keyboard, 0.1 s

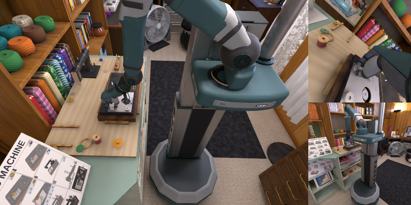R -192 642 527, -2 100 0, -99 -2 17, 4, tips 7 34 124, 17 62 125, 7 44 70. Base. Camera 1606, 2 75 66, 100 -2 0

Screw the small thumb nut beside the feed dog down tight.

> x3 thumb -2 -18 4 index -3 17 5
